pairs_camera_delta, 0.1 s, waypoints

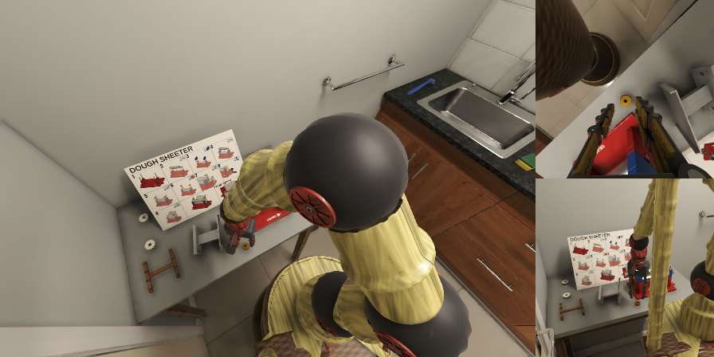R -88 239 808, 0 57 82, -98 -16 11, 42. Base. Camera 1732, 0 -57 -82

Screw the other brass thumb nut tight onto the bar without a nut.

position x=-1 y=+2 z=+3 rotation rx=+0.0 ry=-0.6 rz=-0.2 | base forward=+0 left=+0 turn_left=+0.0
